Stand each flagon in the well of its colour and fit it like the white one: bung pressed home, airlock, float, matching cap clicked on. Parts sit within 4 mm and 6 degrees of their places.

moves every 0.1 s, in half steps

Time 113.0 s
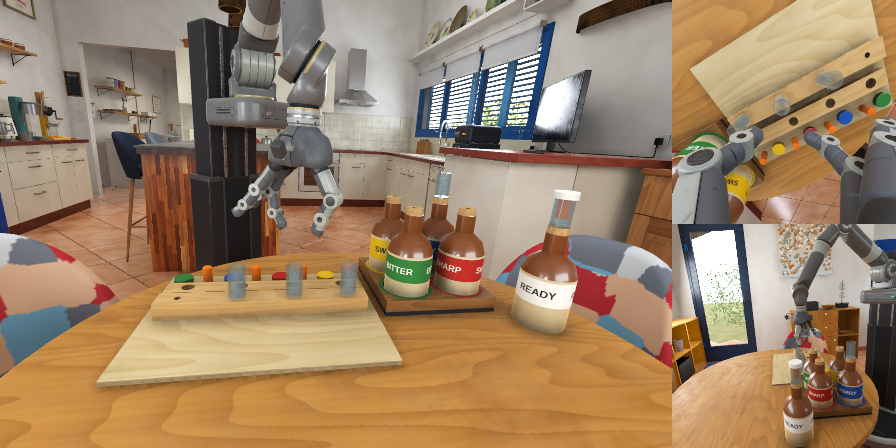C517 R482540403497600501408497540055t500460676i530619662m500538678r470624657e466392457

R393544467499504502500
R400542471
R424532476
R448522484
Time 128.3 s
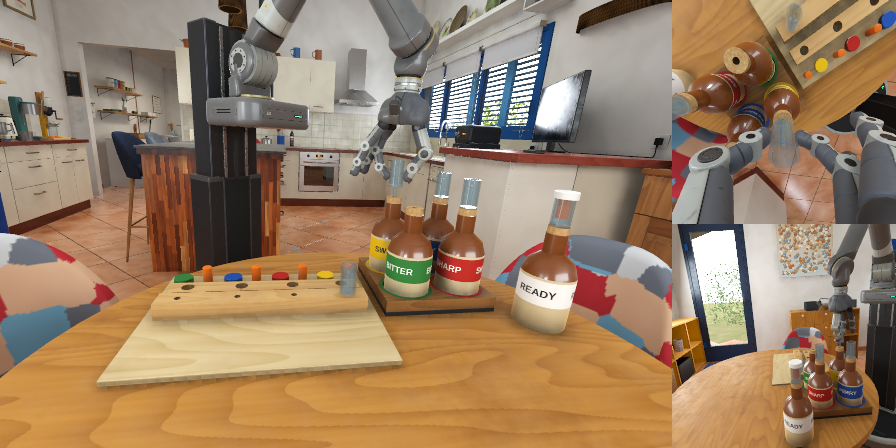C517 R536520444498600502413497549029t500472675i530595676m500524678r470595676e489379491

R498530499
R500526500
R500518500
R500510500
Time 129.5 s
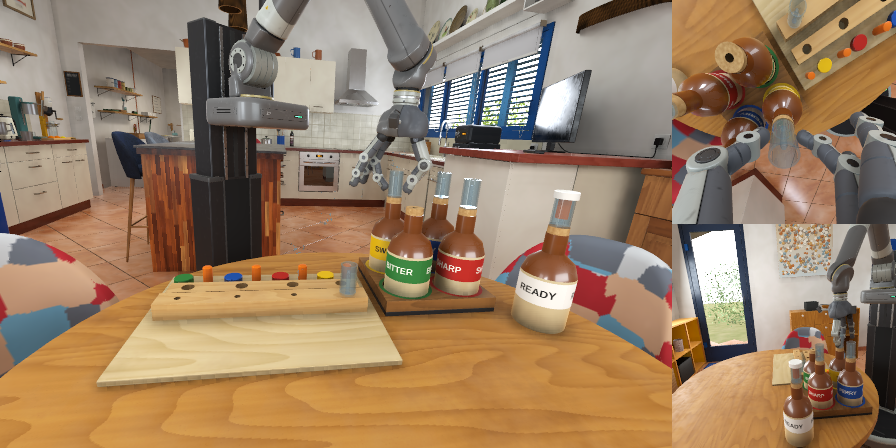C517 R536525444498600502412497548035t500469676i530595676m500527678r470595676e491382488

Rt500491500i500517491m500511500r500517491
R500494500i500520488r500517490
R500476500i500519487r500516489
R498456499t500498500r500513490
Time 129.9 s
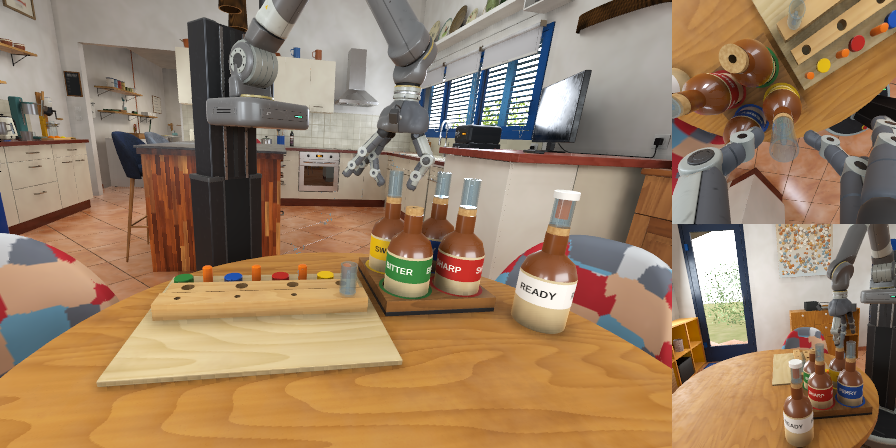C517 R536522444498600502412497548054t500461676i530618663m500538678r470615665e490380489

R494446492i500509493r500511491
R486448479
R469472453i500503497r500504497
R451502426
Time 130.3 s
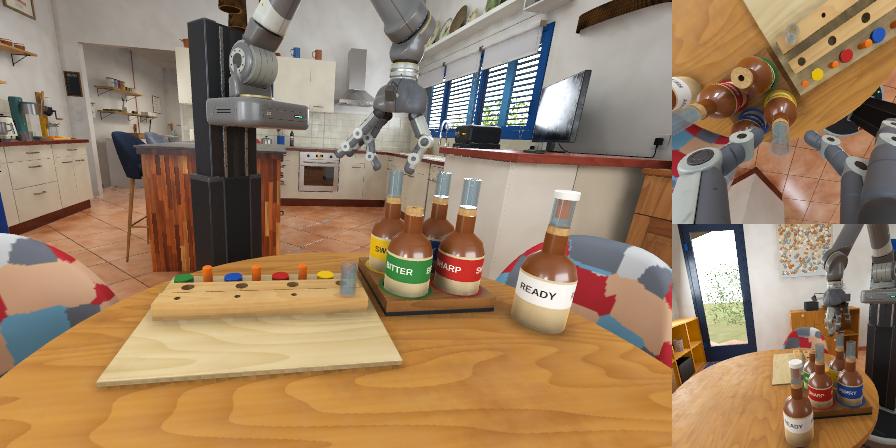C517 R531513437498600502412497548055t500460676i530622659m500538678r470625657e485376490

R446536418i500502498
R448560423502502501500i500504496
R453572429e500548433
R455578434e498552432
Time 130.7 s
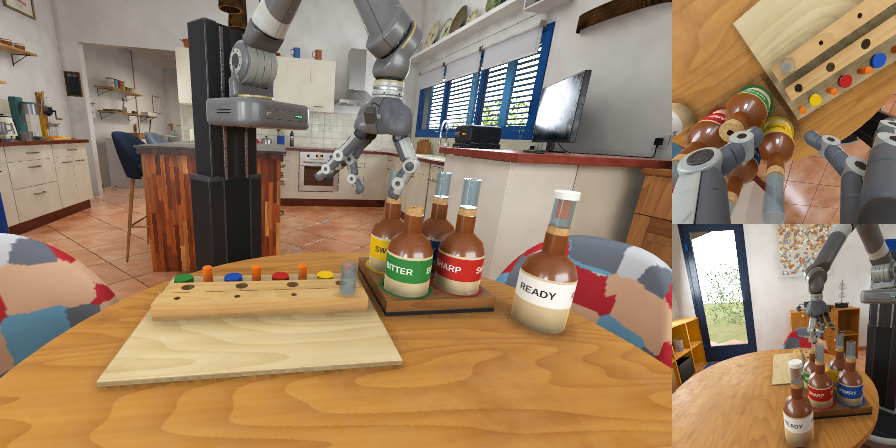C517 R519527420497600503412496548055t500460676i530622660m500538678r470625657e484384476

R455582436e499558435
R460584440498502499500e500562439
R463580443e496562444
R465572450e494558450
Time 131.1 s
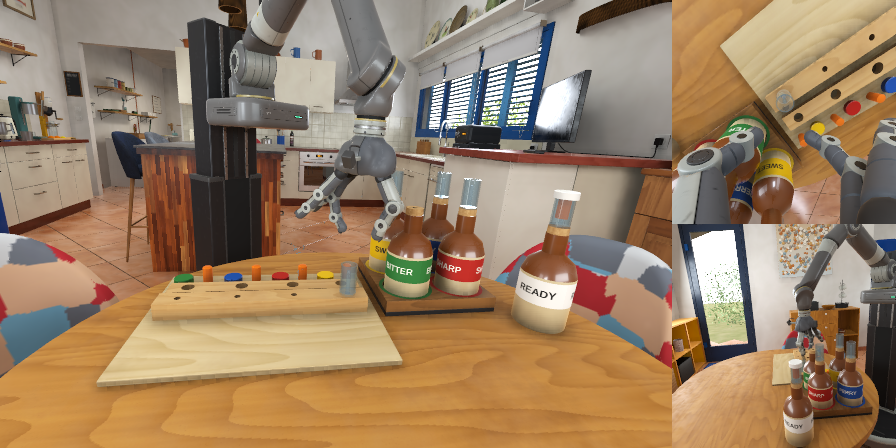C517 R510545406497600503413496549055t500460676i530622660m500538678r470625657e484398462

R472556462e495546463
R483538474e495530475
R491518487e497514489
R499504498498500501500e500502500
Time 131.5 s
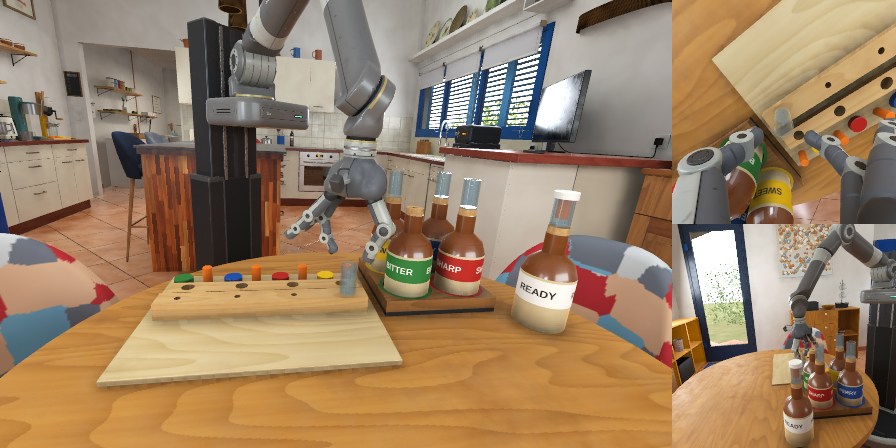C517 R507552401497600502413496549055t500460676i530622660m500538678r470625657e483406456

Re501498502
hold
hold
hold
hold
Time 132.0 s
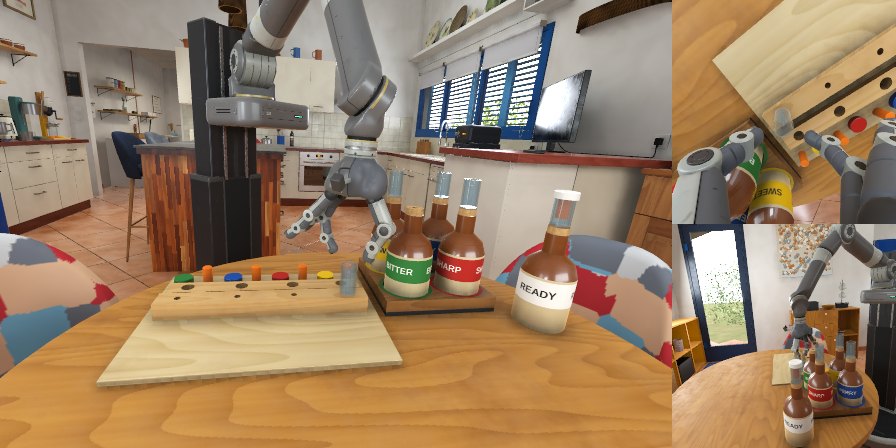C517 R507552401497600502413496549055t500460676i530622660m500538678r470625657e483406456

R500534500t500505500i500503497m500495500
R500566500
R500568500m500495500
R500552500t500505500m500495500
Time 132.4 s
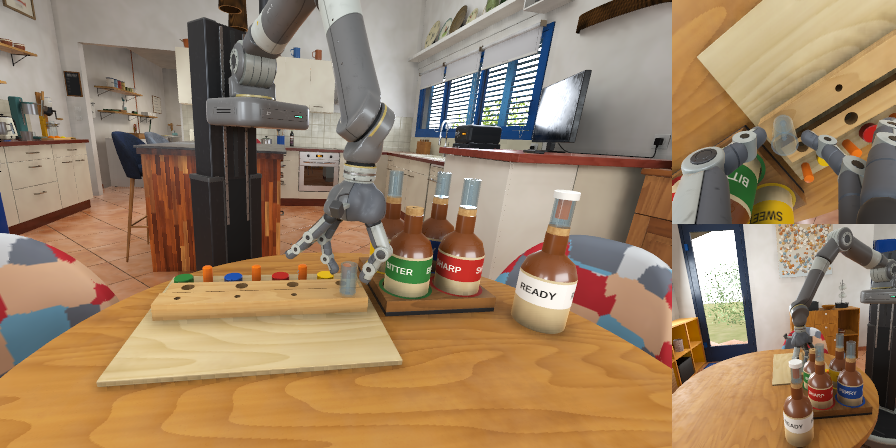C517 R507564401496600502413496549045t500465676i530621660m500533678r470625657e485414453

R499534502t500505500m500495500
R500518500t500505500m500495500
R500508500t500505500m500495500
Rt500505500m500495500
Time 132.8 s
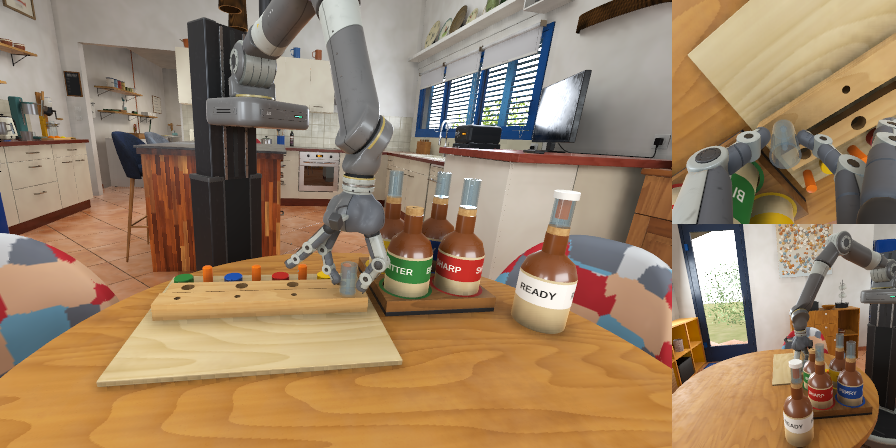C517 R507568401497600502413496549034t500470676i530621660m500527678r470625657e486418452

Rt500505500m500495500
Rt500500501m500499500
Rt500503499i500503498m500493498r500499501
Rt500508497i500499501m500486495r500495504
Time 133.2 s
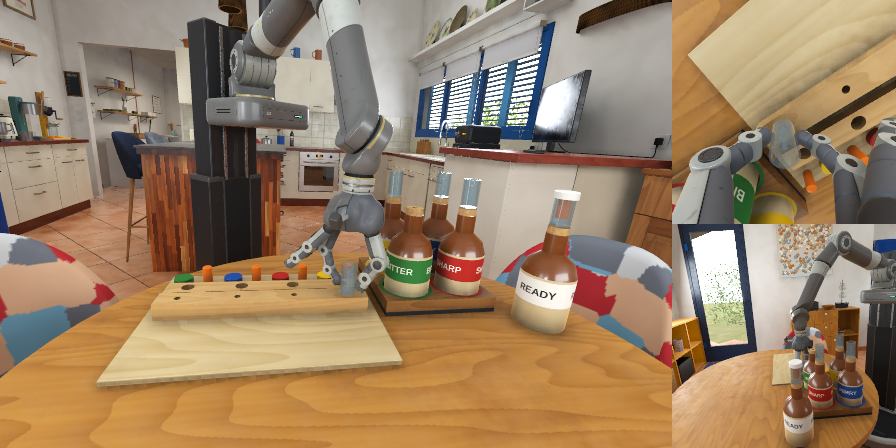C517 R507568401497600502413496549031t500472676i530622659m500525678r470624658e485418452

Rt500512496i500494505m500482493r500491507
R500496500t500511496i500492506m500483494r500492506
R500478500t500512496i500491507m500482494r500492506
R500458500i500493505r500492505
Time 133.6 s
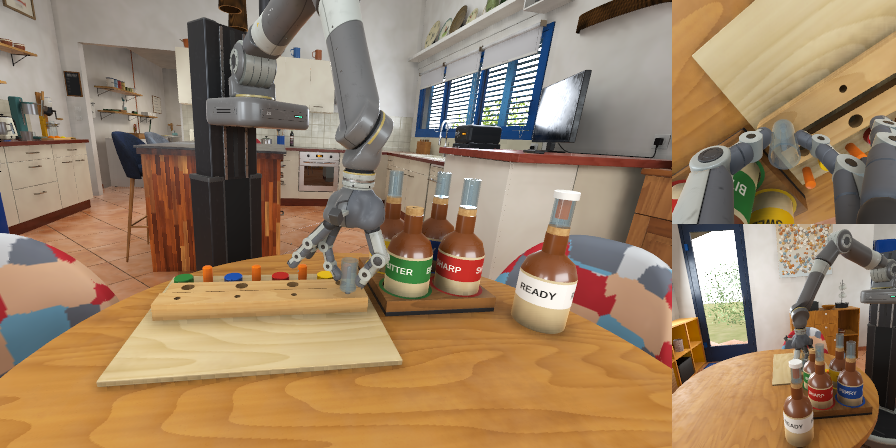C517 R507565401497600502413496549029t500473675i530613666m500524678r470614666e485416452

R500444500i500492505r500492505
R504432501i500494504r500492505
R515412507i500494504r500492505e489440528
R527392508i500494503r500492505
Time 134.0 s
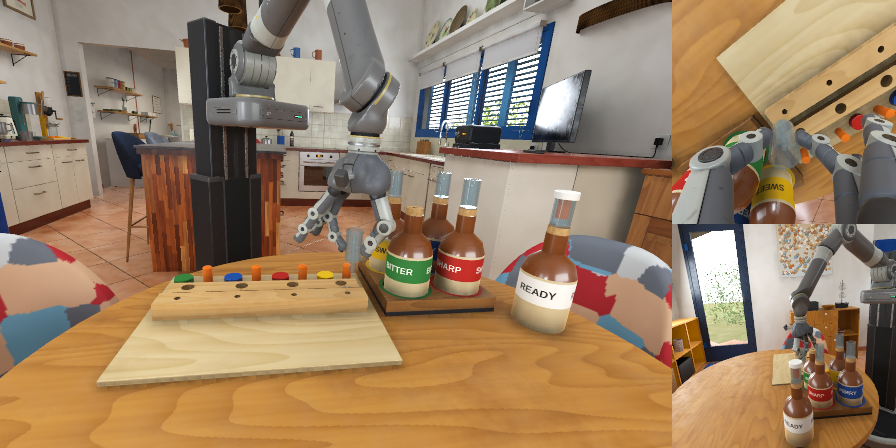C517 R509547402497600501413497549029t500473675i530606672m500524678r470604672e483405457

R538384514i500496502r500491504
R549384519
R559392525i500496502r500495502
R570400526
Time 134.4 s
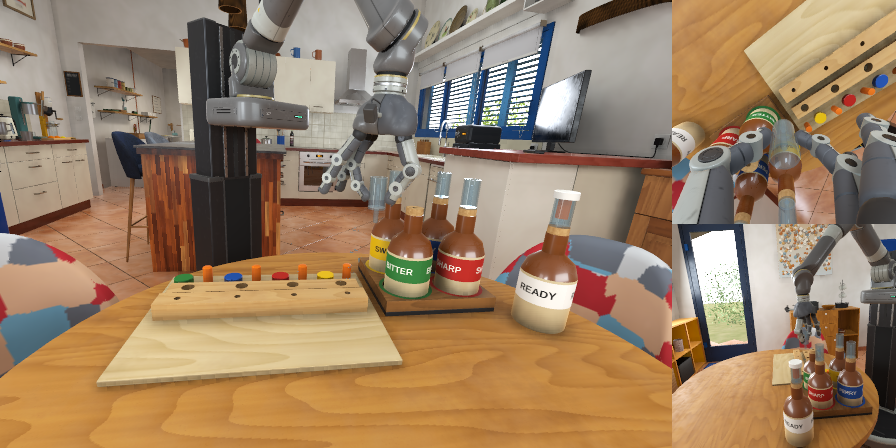C517 R521522407497600501413497549029t500473675i530601674m500524678r470596675e484390469

R583420530e515476538
R590442534i500497501
R577468530
R554486521
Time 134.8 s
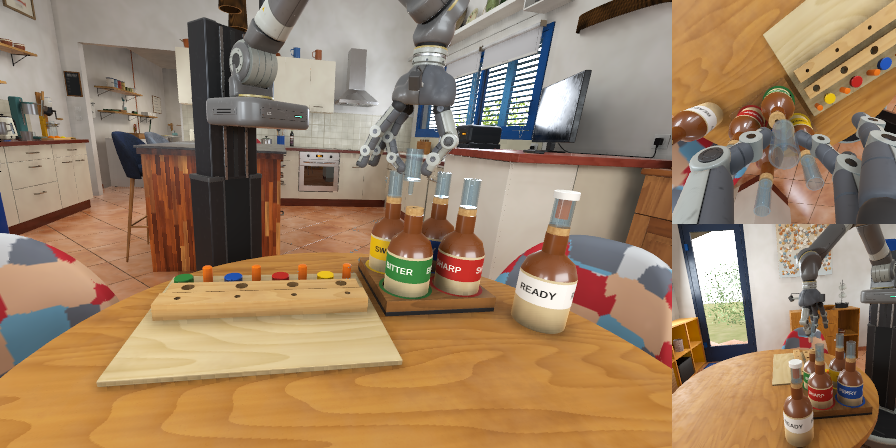C517 R538511413496600501413496549029t500473675i530597676m500524678r470595676e489387477

R528498511i500498501
R508500502
hold
R500498500501500498500
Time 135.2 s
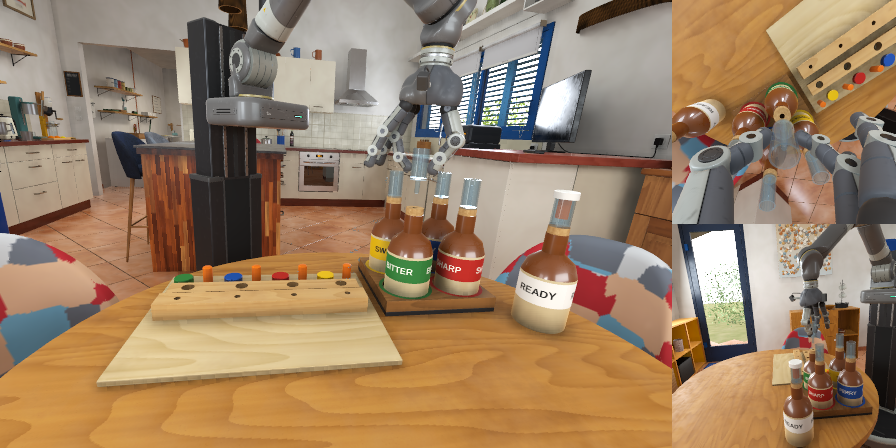C517 R540511414497600502413496549029t500473675i530595676m500524678r470595676e490388477

R500500500
hold
hold
R500514500
R500526500
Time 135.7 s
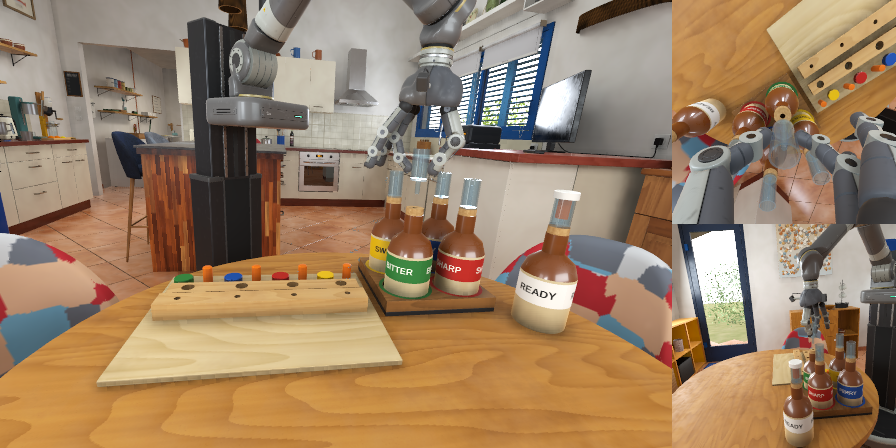C517 R540512414497600502413497549029t500473675i530595676m500524678r470595676e490389477

R500530500
R500526500498500499500
R500524500
R500522500
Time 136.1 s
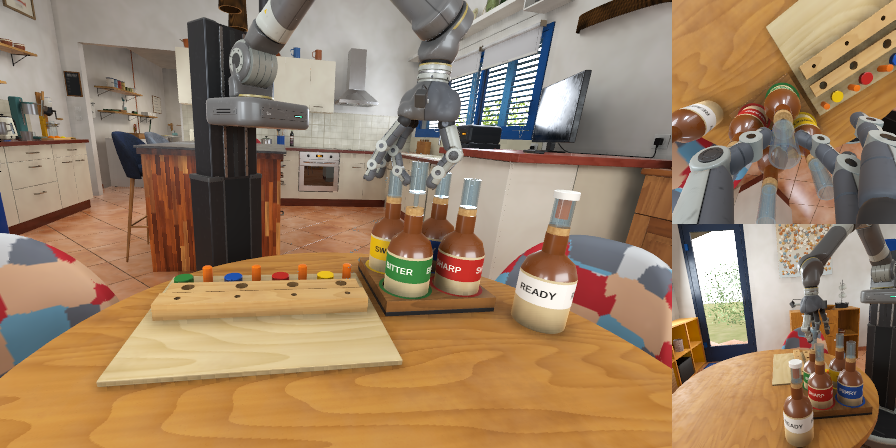C517 R540518414497600501413497549029t500473675i530595676m500524678r470595676e492392476

R500526500
R500530500
R500526500
R500520500
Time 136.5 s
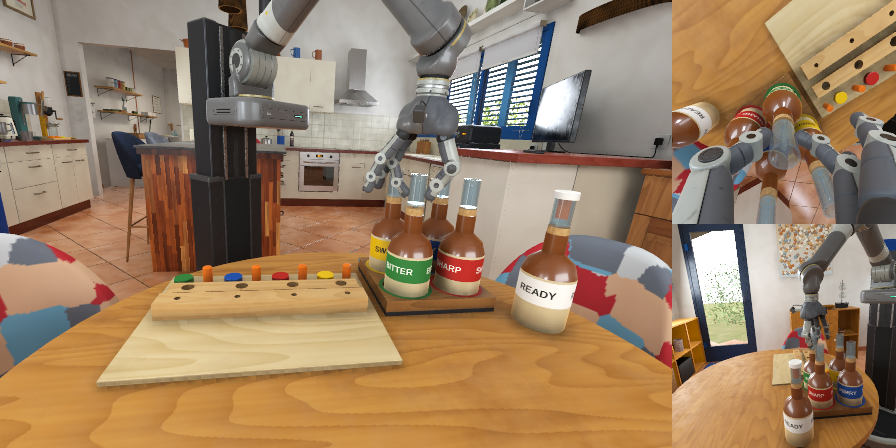C517 R540524414497600501413497549029t500473675i530595676m500524678r470595676e494395474

hold
R500504500
hold
hold
R500502500500498500500t500508497m500487496
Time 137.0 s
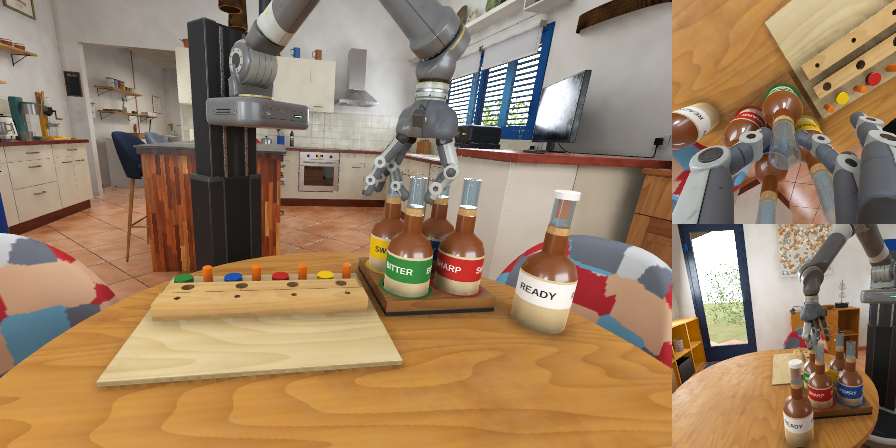C517 R540526414497600501413497549028t500473675i530595676m500524678r470595676e494395474

R500500500500496500500t500503499m500495499
Rt500499500m500501500
Rt500498500m500502500
Rt500497500m500503500
Rt500496500m500504500
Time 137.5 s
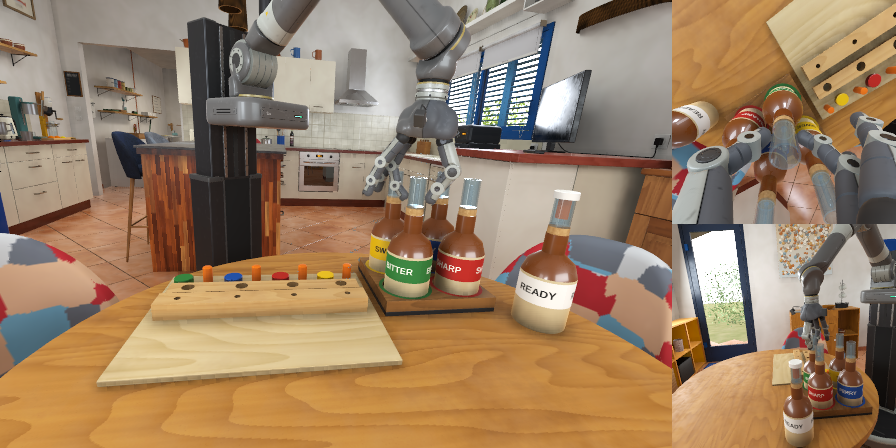C517 R540526414497600501412497548035t500470675i530595676m500528678r470595676e494395474

hold
R500494500i500513493m500503500r500513493
R500472500t500498500i500517491r500520489
R496450499i500520487r500520488
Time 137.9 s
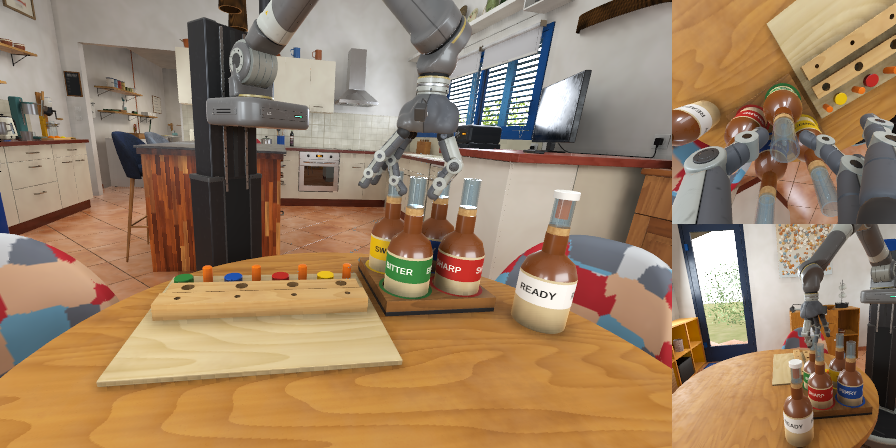C517 R540522414497600501412497548041t500467675i530608670m500531678r470610668e493394475

R484438491i500515489r500517488e473470506
R469440480i500513490r500511492
R439460460i500509493r500507494
R410486451r500503497
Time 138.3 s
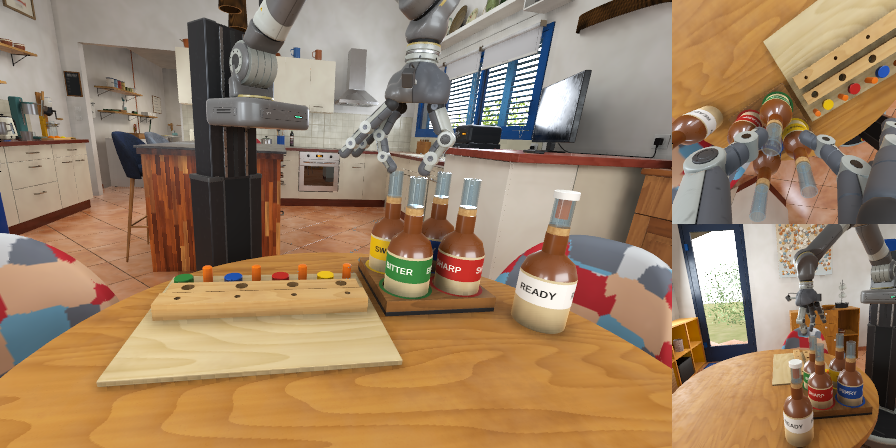C517 R530511408497600501412497548042t500467675i530623658m500531678r470623658e486387475

R394514465r500502498
R389534487i500501499
R391548506
R395552516
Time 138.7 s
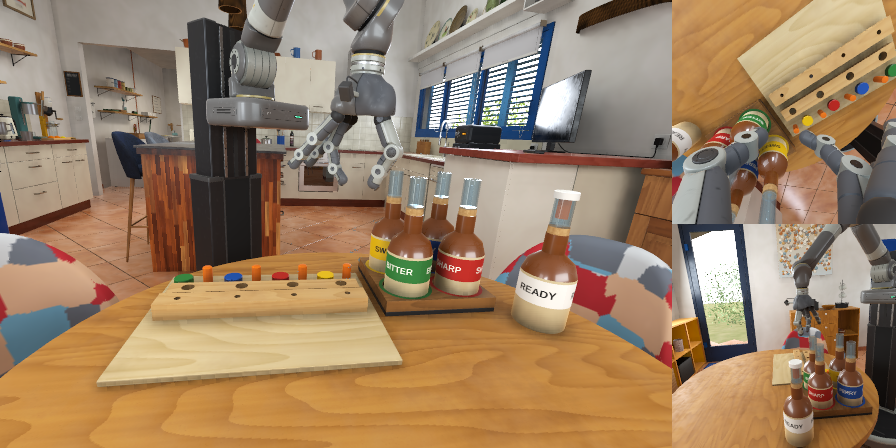C517 R506519406498600501412498548042t500467675i530624657m500531678r470625657e477384471

R395554520502502501500e460492479
R397558523e459498477
R398560525e463502476
R399558528e464506474
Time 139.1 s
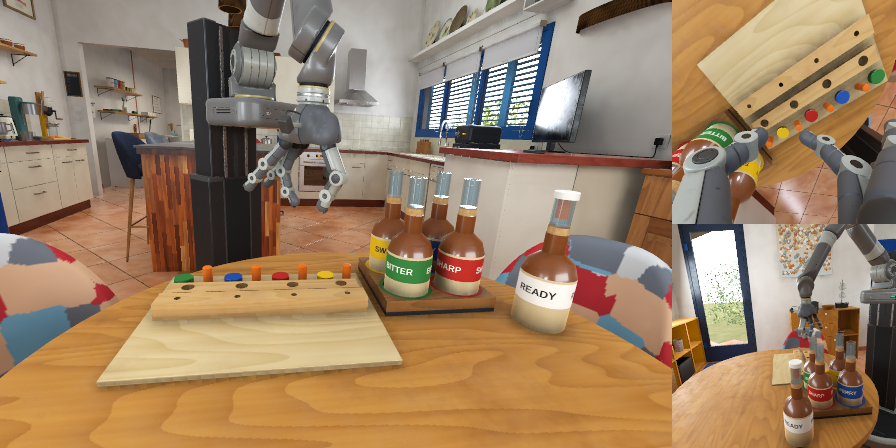C517 R483532411498600502412497548042t500467676i530625657m500531678r470625657e468383466

R399558528499502502500e461510471
R398558527
R398558525
R400558526
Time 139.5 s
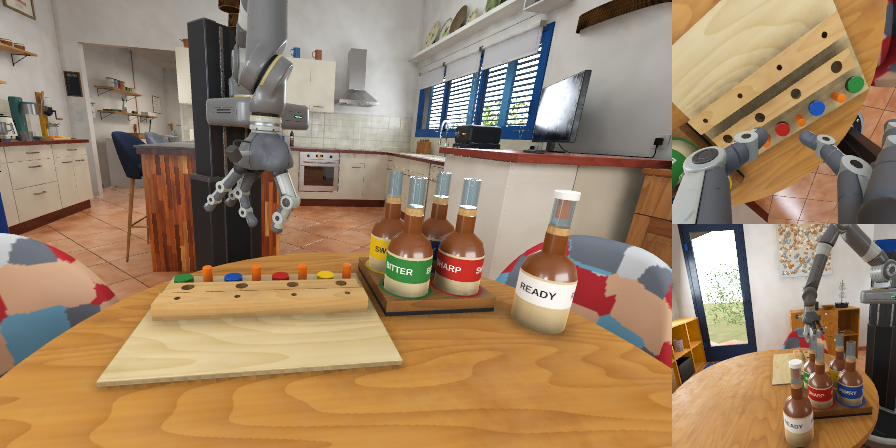C517 R460546417497600502413497549042t500467675i530625657m500531678r470625657e458386459

R399558528
R399558528
R403556524
R411552523
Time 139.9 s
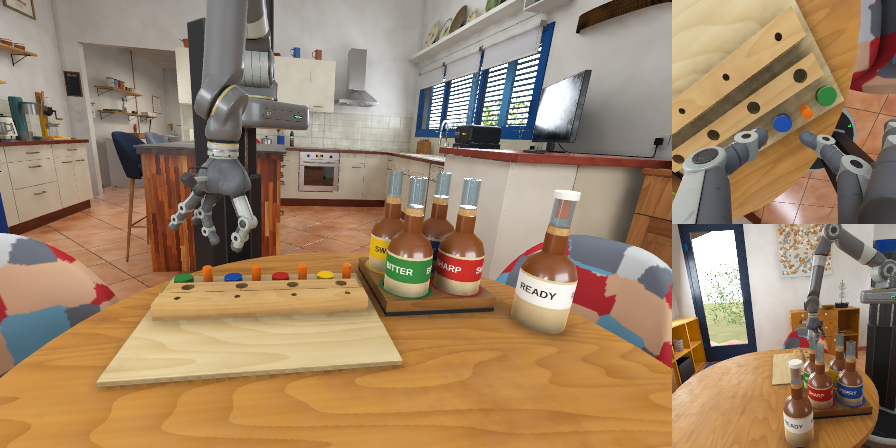C517 R438559423497600502413497549042t500467675i530625657m500531678r470625657e444394450

R431540519
R452526514
R475512507
hold
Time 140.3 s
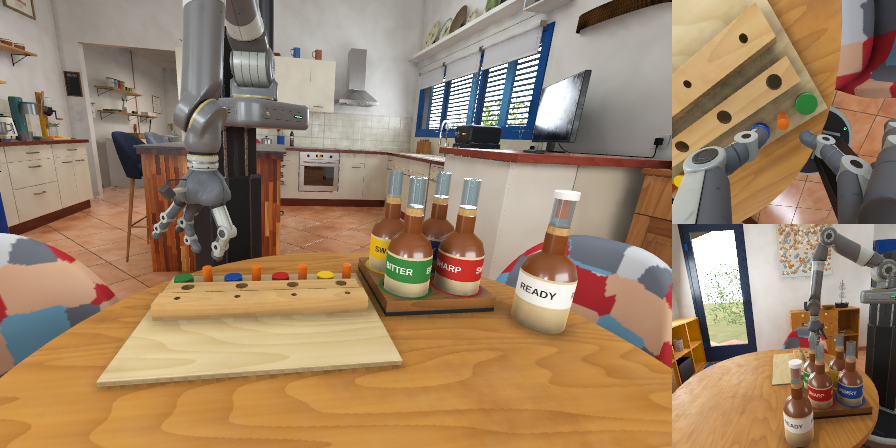C517 R429564425497600502413497549042t500467675i530625657m500531678r470625657e435398446

hold
hold
R500500500
hold
hold
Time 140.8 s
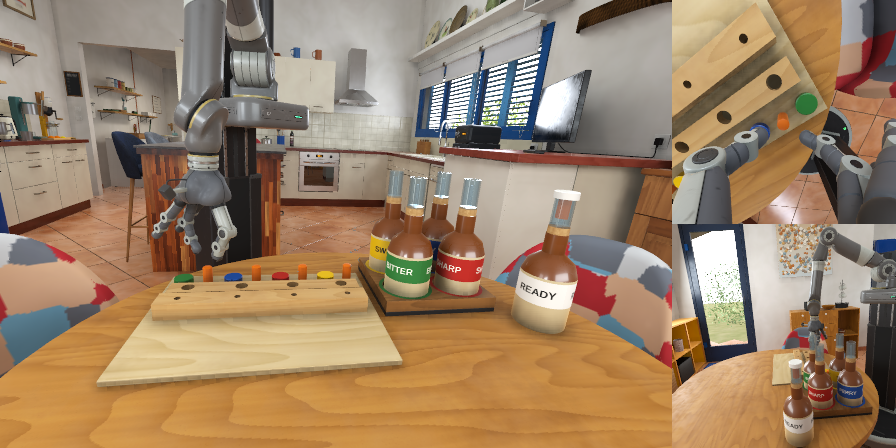C517 R429564425497600502413497549042t500467675i530625657m500531678r470625657e435398446

R500522500t500503500m500496500
R500544500t500504500m500495500
R500544500m500495500
R501534498t500504500m500495500
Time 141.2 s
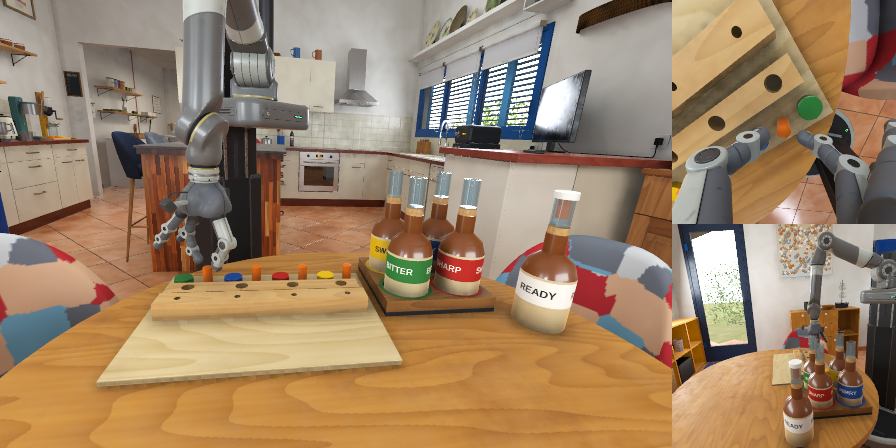C517 R429571425497600502413496549034t500470675i530625657m500527678r470625657e435405442

R500522500t500504500m500495500
R499512502t500504500m500495500
R500504500t500504500m500495500
Rt500504500m500495500
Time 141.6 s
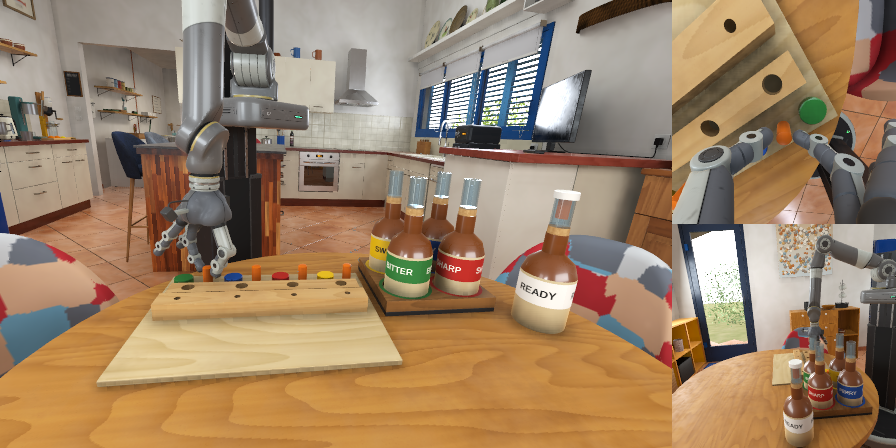C517 R429574425497600502413497549025t500474675i530625657m500521678r470625657e435408441

Rt500504500m500495500
Rt500504500m500495500
Rt500504501m500495500
Rt500501499i500499501m500496498r500499501
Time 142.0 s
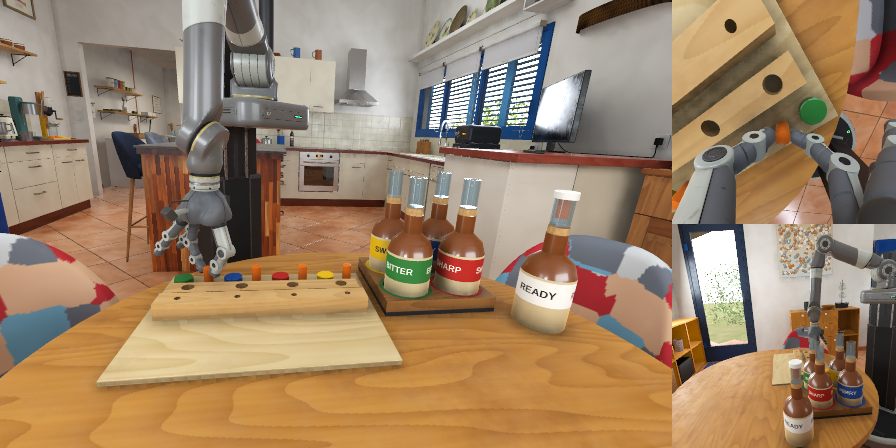C517 R429574425497600502413497549018t500477676i530625657m500518679r470625657e435408441

Rt500504498i500494505m500492496r500494505
R502496501t500506497i500493506m500488495r500493506
R513478500i500492506m500490496r500492506
R527456500t500507498i500492506r500492506
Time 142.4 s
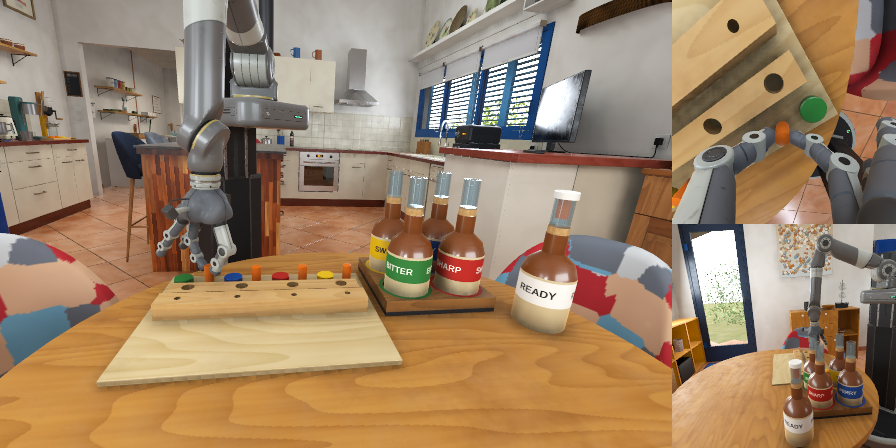C517 R430572425497600502413497549016t500477675i530618662m500516677r470618662e436406442

R556440501i500492506r500492506
R583434503i500492505r500492505e563442540
R597432503i500492505r500492505
R601432504i500492505r500492505
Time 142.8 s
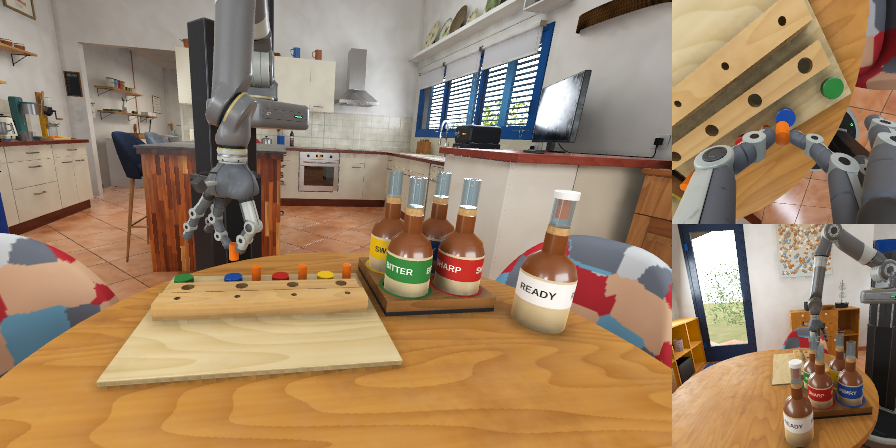C517 R446558425497600501413497549016t500477675i530608669m500516677r470608669e449393451

R604432503i500492505r500492505
R606434503i500492505r500492505
R606436501i500494503r500492504
R604436501
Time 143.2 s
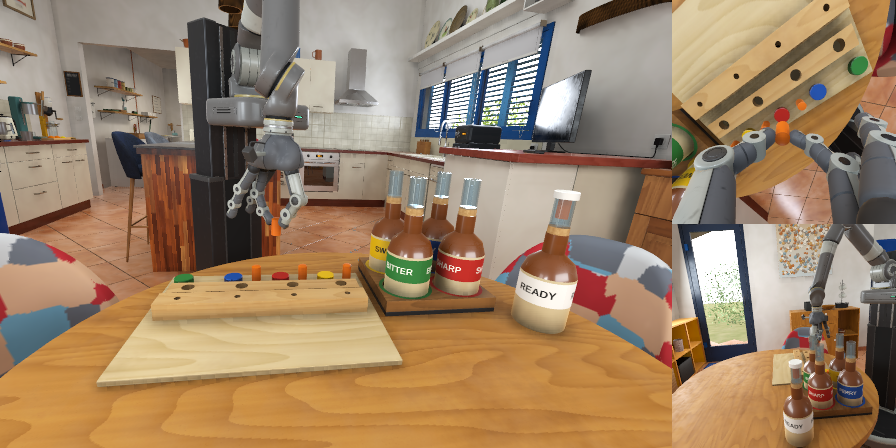C517 R470543426497600501413497549016t500477675i530599675m500516677r470599675e465383465

R604436501e540470554
R604434503i500497501r500498501
R604434503
R604436503
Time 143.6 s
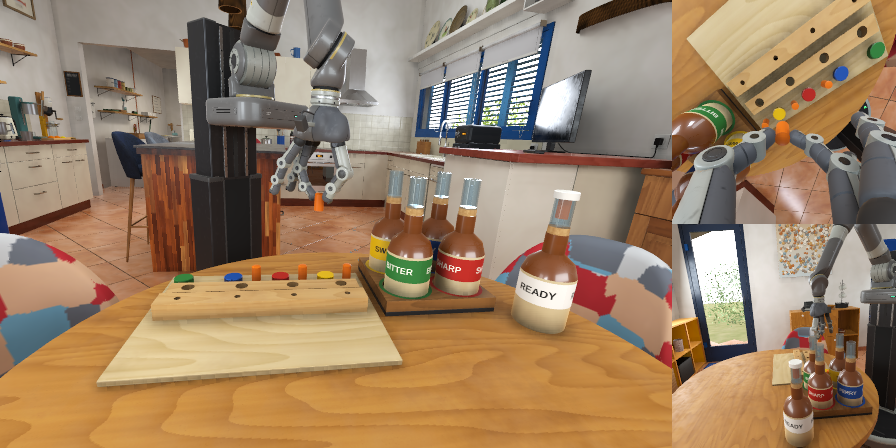C517 R493528427497600501413497549016t500477675i530595676m500516677r470595676e474377477

R604436503
R603438505
R608442510
R610448517e526502525
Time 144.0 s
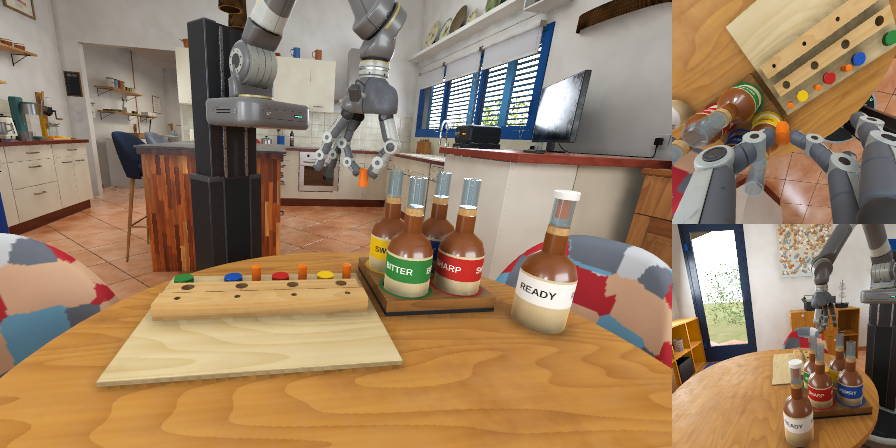C517 R517514428497600502413496549016t500477675i530595676m500516677r470595676e481376486

R612454524
R610460530
R611468540
R611476547
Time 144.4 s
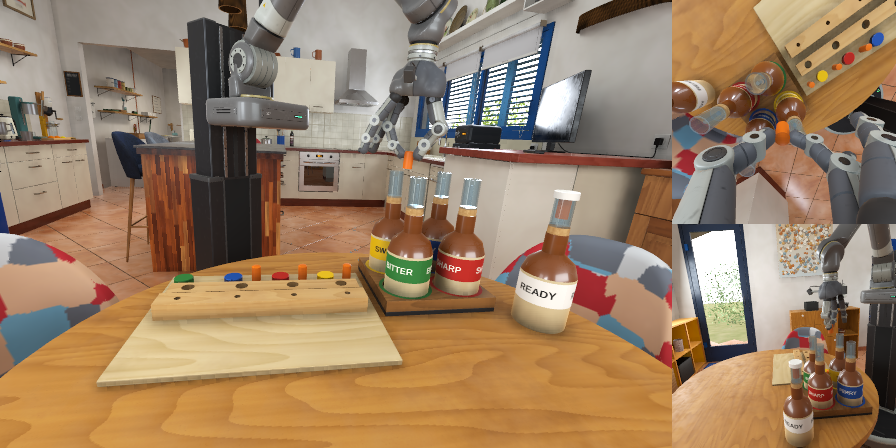C517 R542505435497600502413496549016t500477675i530595676m500516677r470595676e488378491

R606484551
R595492550
R575496542
R551498532e517514505
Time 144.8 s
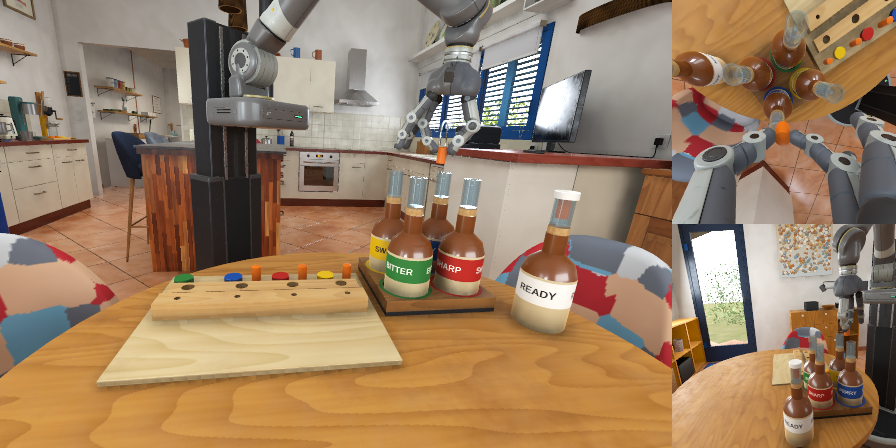C517 R563502446496600502413496549016t500477675i530595676m500516677r470595676e498383496

R524500516e506506500
hold
hold
hold
